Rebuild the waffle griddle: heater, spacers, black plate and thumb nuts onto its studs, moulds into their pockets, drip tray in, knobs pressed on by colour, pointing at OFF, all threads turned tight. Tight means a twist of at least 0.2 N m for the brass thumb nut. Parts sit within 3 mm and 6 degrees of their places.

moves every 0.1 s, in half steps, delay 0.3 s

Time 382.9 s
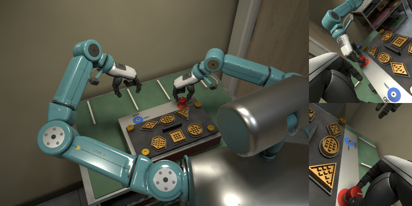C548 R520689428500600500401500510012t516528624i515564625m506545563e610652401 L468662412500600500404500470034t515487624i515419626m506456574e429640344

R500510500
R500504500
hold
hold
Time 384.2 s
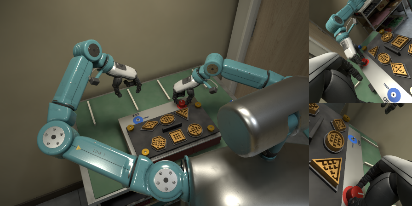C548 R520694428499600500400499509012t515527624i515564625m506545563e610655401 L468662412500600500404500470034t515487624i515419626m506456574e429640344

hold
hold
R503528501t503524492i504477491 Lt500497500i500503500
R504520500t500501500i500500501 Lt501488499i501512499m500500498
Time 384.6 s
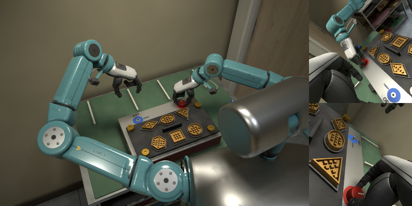C548 R520694428499600501400499509012t514527624i515563625m506545563e610656401 L469662411500600500404500470034t515487624i515419626m506456574e429640344

R504514500t500499500i500501500 Lt500497500i500503500m500500501
R503508501t500498500i500501500 L501498502t500501500i500499500m500500501
R503506501t500498500i500501499 L510488505500498500500m500500501
R503498501t500498500i500501500 L522478507500496500500
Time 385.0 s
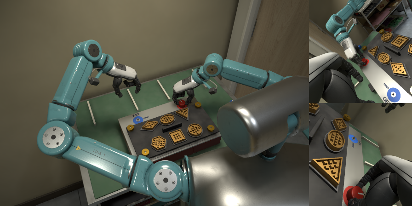C548 R520694428500600500400500509014t514526624i515565626m506545563e610656401 L468662412500600500405500470025t516481624i516426625m506456573e429640344

R503482501t500493500i500507500m500499504 L538486511500494500500
R503462501t501495500i501507499m500500506 L550500513
R515448494500502500500t501497500i501506499m500500506 L560514516500496500500
R534446487i500502500m500500506 L567522519500496500500
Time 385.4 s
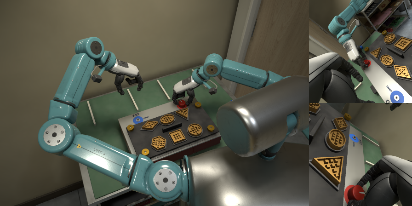C548 R521695428500600500400500509018t514524624i515569626m506545563e610656401 L471659413500600500405500468030t515484624i515422625m506456574e430639346

R554454484500502500500m500500505 L581530522499494498500
R566464481500504500500i499498501m500499504e574480502 L593532524499494498500e521490537
R579468476i500499500m500500503 L598534527500494500500e525486544
R590466472497504499500i500499500 L598534527500494500500e532490550
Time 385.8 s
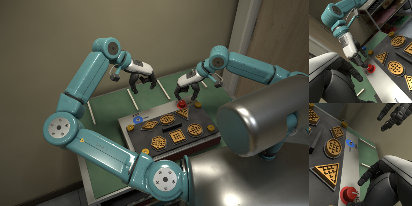C548 R524686427500600500400500510025t515519624i516575625m506544570e613651401 L482661416500600500406500466030t515485624i515422625m506456574e432638350

R596464470 L598536527500494500500e535492551
R597464469497504499500 L598534527502494499500
R597464469 L598534527502492499500
R597464469500504500500 L598534527
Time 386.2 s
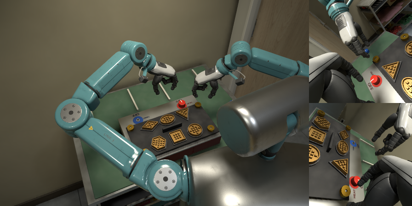C548 R540678422500600500401500512024t515520624i515574625m506544574e630648401 L502668422500600499408500462030t515485624i515422625m506456574e438636360

R597464469499504498500 L597536525499494498500e557494555
R597464469499504498500 L598536527500492500500e563494553
R596464470 L598534527502492499500e569494551
R596464470497504499500 L598534527502494499500e574496549
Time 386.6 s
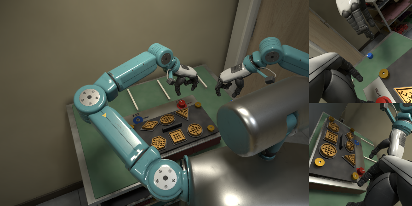C548 R563669415500600500401500516024t515520624i515574625m506544574e650646396 L526677428500600499410500457030t515485624i515422625m506456574e448635372

R586468473 L596534527502494499500e580500547
R575474478 L596534527500494500500e585504543
R564482482499502498500 L596534527500492500500
R556492483 L595534526502492499500
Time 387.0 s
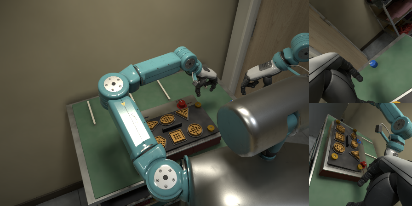C548 R583662408501600500402501519024t515520624i515574625m506544574e666644386 L547684434500600499412500453030t515485624i515422625m506456574e463634383

R543508488500504500500 L588534524502494499500
R527520492 L577532522502496499500
R512518498 L563540519502496499500e567520513
R502506499 L551548515502494499500e554518507
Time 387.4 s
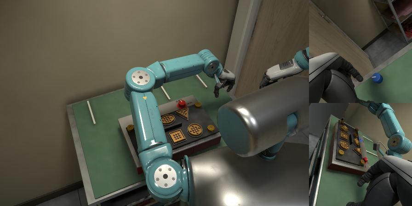C548 R596659404501600500402501520024t515520624i515574625m506544574e676644377 L567691439500600499414499448030t515485624i515422625m506456574e481636392

L529548508
R500500500 L510540503
L501524502
hold
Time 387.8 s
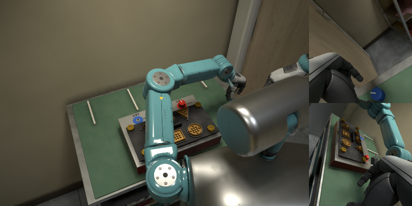C548 R599661404501600500402501521024t515520624i515574625m506544574e679646374 L580700443500600500416500445030t515485624i515422625m506456574e496640395

hold
hold
L499514498499498498500t500496500i500503500
L499528496t500494500i500505500
L499532496500498500500
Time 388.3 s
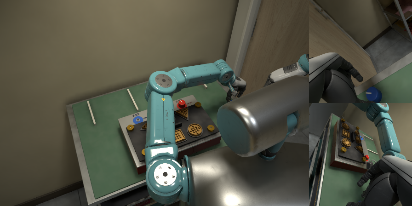C548 R599661404501600500402501521024t515520624i515574625m506544574e679646374 L580704443500600500416500445030t515485624i515422625m506456574e498643396

L499524498t500495500i500505500
L500516500t500496500i500505500
L500510500t500496500i500505500
Lt500496500i500505500
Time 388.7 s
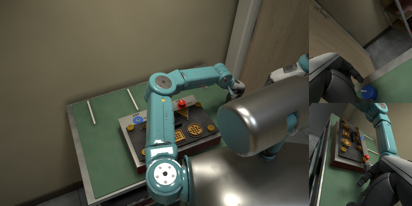C548 R599661404501600500402501521024t515520624i515574625m506544574e679646374 L580709443501600500417500444024t515480624i516426625m506456574e498645396

Lt500496500i500505500
Lt499496500i499505500
Lt499500500i500501500
Lt501483495i502517494m500500499
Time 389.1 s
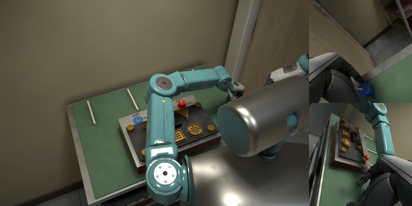C548 R599661404501600500402501521024t515520624i515574625m506544574e679646374 L580711443500600500417500444017t516476624i516431626m506457574e498646396

Lt504467487i506532486m500500497
Lt506456477i508542476
Lt506457478m500500497
L500496500t506457478i509542477m500500497
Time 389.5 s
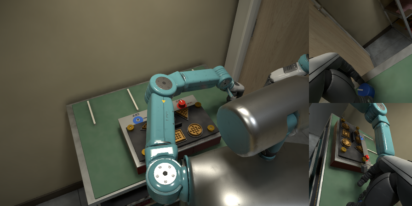C548 R599661404501600500402501521024t515520624i515574625m506544574e679646374 L580711443500600500417500444014t515474624i515434625m506457574e498646396

L500480500m500500497
L500458500i508542476m500500497
L500430500500496500500e498456494
L498408501498490501500m500500497e498440490
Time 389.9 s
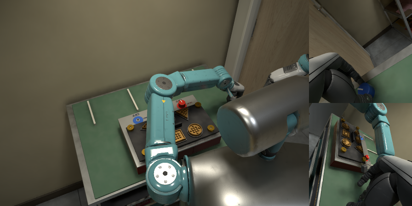C548 R599661404501600500402501521024t515520624i515574625m506544574e679646374 L580711443500600500417500444010t515471624i515435625m506456570e498646396

L488400496498488501500e486436486
L470408490500488500500
L442436482500488500500m500500497
L415464475500486500500
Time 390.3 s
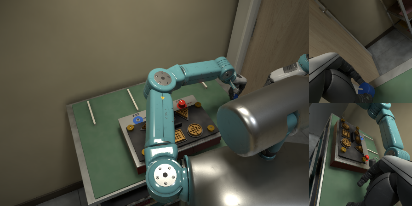C548 R599661404501600500402501521024t515520624i515574625m506544574e679646374 L580697443500600500419500441010t515471624i516435625m506456567e497638395

L401484470500488500500e405472470
L395494467498488501500m500499499e407478463
L395498467498488501500e406484457
L395500467498490501500
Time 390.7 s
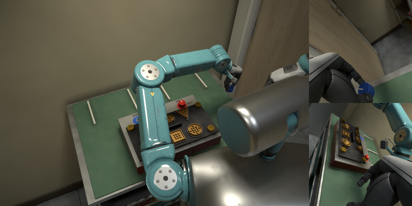C548 R599661404501600500402501521024t515520624i515574625m506544574e679646374 L569683439501600500425500434010t515471624i516435625m506456564e485628391

L395500467499490503500
L395498467499488503500
L395498467498488501500e417506435
L395498467500488500500
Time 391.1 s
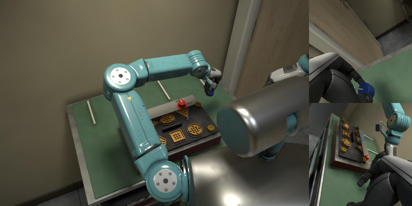C548 R599662404501600500402501521024t515520624i515574625m506544574e679647374 L547682432501600500431500428011t515471624i516435625m506455563e465625382

L395498467500490500500
L395498467499490503500
L395496467499488503500
L395496467499488503500e446528416
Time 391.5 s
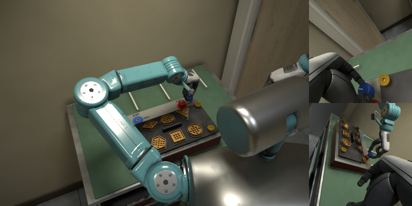C548 R599661404501600500402501521024t515520624i515574625m506544574e679646374 L524682425501600500437501422011t515471624i516435625m506455563e447627368

L395498467498488501500
L398498468498490501500
L408500473498490501500
L422502476500492500500
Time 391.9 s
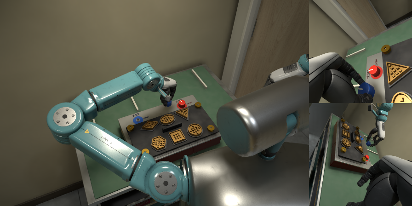C548 R599661404501600500402501521024t515520624i515574625m506544574e679646374 L502681418500600500444500417011t515471624i516435625m506455563e433634350

L435510480501492502500
L443522481499492503500
L463532488498494501500
L483536496498496501500
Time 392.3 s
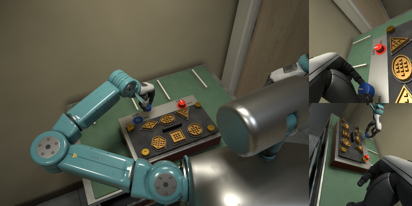C548 R599661404501600500402501521024t515520624i515574625m506544574e679646374 L483681411501600500450500413011t515471624i516435625m506455563e426643334

L496524500
L500508500501498502500
hold
hold
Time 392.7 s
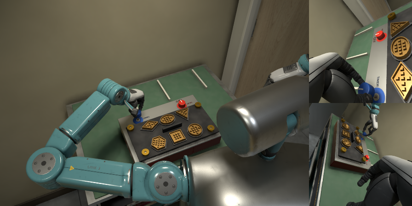C548 R599661404501600500402501521024t515520624i515574625m506544574e679646374 L475687409500600499454499411011t515471624i516435625m506455563e425648327

L501504502501496497500
L500510500501492497500
L499516498499492498500
L500518500500496500500
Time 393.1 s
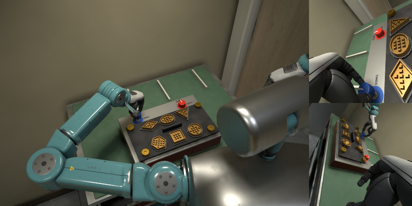C548 R599661404501600500402501521024t515520624i515574625m506544574e679646374 L474688409499600500455499411011t515471624i516435625m506455563e425648327

L500520500500498500500
L500520500
L500514500
hold
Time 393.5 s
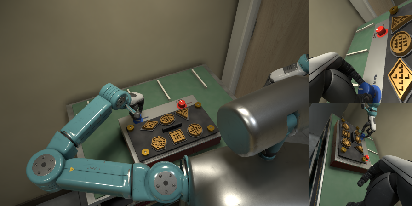C548 R599661404501600500402501521024t515520624i515574625m506544574e679646374 L474690409501600500459500409011t515471624i516435625m506455563e425649327

L500500500
hold
L500500500
L500506500
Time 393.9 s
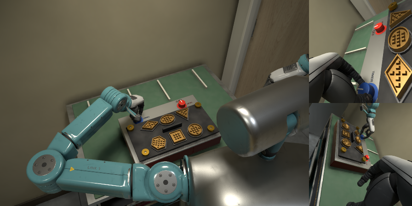C548 R599661404501600500402501521024t515520624i515574625m506544574e679646374 L474694409501600500459500409011t515471624i516435625m506455563e425650326

L500510500
L500516500
L500520500
L500526500
L500530500
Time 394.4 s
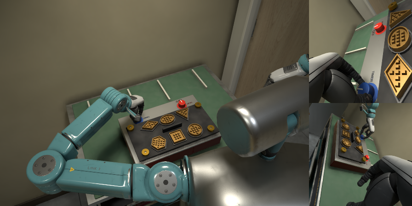C548 R599661404501600500402501521024t515520624i515574625m506544574e679646374 L474694409501600500459501409011t515471624i516435625m506455563e425650326

L500532500
L500532500
hold
hold
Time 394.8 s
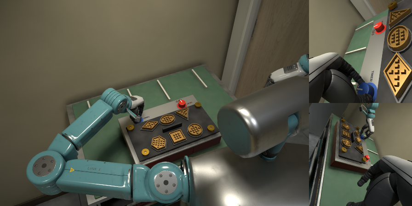C548 R599661403501600500402501521024t515520624i515574625m506544574e679646374 L474695409501600501459502409012t515472624i516435625m506455563e425650326

L498510501498500501500t503476492i504523492
L497514499t500499500i500500501
L499514498497500499500t500501500i500499500
L500506496t499501500i498498500
L499504498t500502500i500499499
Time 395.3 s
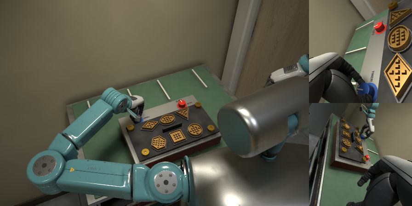C548 R599662404501600500402501521024t515520624i515574625m506544574e679646374 L474694409500600501459501409012t516473624i517436625m506455563e425650326

L499498498t500502500i500499500
L499482498t500510500i500492500m500501504
L498464501500502500500t500513500i500484500m500502507
L496456500500514500500t500514500i500482500m500501509
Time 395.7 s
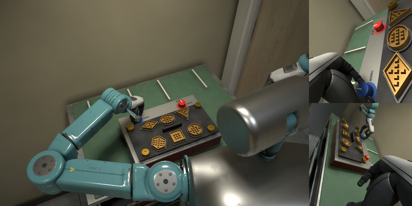C548 R599661404501600500402501521024t515520624i515574625m506544574e679646374 L474695409501600500459500409017t515475624i516432625m506455563e425650326

L492454495500526500500i500490500
L480446488500534500500i499498500m500499505
L468438484498536501500
L462436478498536501500i500501500
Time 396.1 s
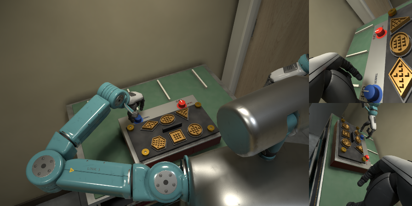C548 R599661404501600500402501521024t515520624i515574625m506544574e679646374 L474688408501600500453500411037t515488624i515415625m506457570e425650326

L458440475500536500500
L458444475500536500500
L462448478498534501500
L468456482498528501500
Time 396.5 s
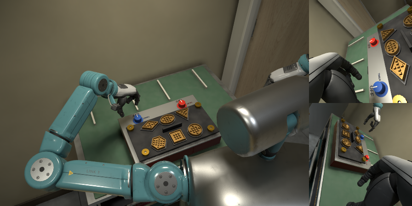C548 R599661404501600500402501521024t515520624i515574625m506544574e679646374 L467675404501600500432500426040t515491624i515416625m506456574e425649325

L473464485498524501500
L475472486498522501500
L475476486498522501500
L478486487501526502500
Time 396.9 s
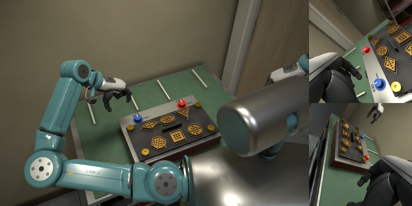C548 R599661404501600500402501521024t515520624i515574625m506544574e679646374 L459665400501600499417500444040t515491624i515416625m506456574e425647326

L483498489500528500500
L489508494498524501500
L495512498498516501500
L500508500500508500500
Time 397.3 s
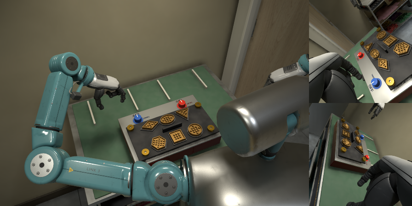C548 R599661404501600500402501521024t515520624i515574625m506544574e679646374 L455660397500600499409500460040t515491624i515416625m506456574e425645328

L500504500
hold
hold
hold
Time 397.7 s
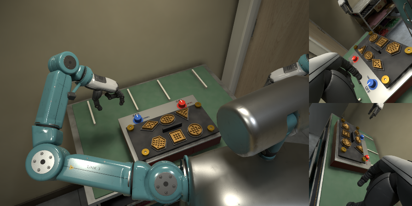C548 R599661404501600500402501521024t515520624i515574625m506544574e679646374 L454662396500600499405500469040t515491624i515416625m506456574e426644330

hold
hold
hold
hold
